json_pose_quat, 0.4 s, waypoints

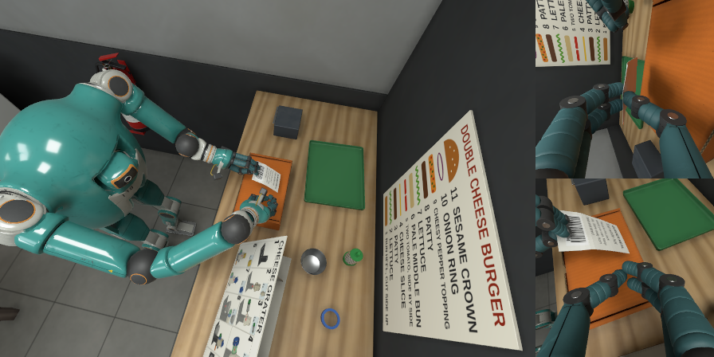R 625 19 172, 20 69 -69, 96 -28 0, 0, tips 0 -6 146, 12 5 147, -12 10 146. L 560 111 181, 93 3 -38, -38 0 -93, 0, tips 0 5 145, 12 -8 146, -12 -7 147. Base. Camera 679 -311 959, -8 46 -89, 98 21 3
{"right": {"position": [0.625, 0.019, 0.172], "rotation": [0.235, -0.736, -0.552, -0.313], "gripper": 0.000, "thumb": [0.000, -0.006, 0.146], "index": [0.012, 0.005, 0.147], "middle": [-0.012, 0.010, 0.146]}, "left": {"position": [0.560, 0.111, 0.181], "rotation": [0.403, -0.594, 0.580, -0.386], "gripper": 0.000, "thumb": [0.000, 0.005, 0.145], "index": [0.012, -0.008, 0.146], "middle": [-0.012, -0.007, 0.147]}, "base": [0.000, 0.000, 0.000]}

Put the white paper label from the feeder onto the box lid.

{"right": {"position": [0.625, 0.023, 0.169], "thumb": [0.000, -0.003, 0.145], "index": [0.012, 0.002, 0.146], "middle": [-0.012, 0.007, 0.146]}, "left": {"position": [0.563, 0.112, 0.145], "rotation": [0.395, -0.586, 0.591, -0.388], "thumb": [0.000, -0.005, 0.140], "index": [0.012, 0.000, 0.143], "middle": [-0.012, 0.002, 0.143]}}
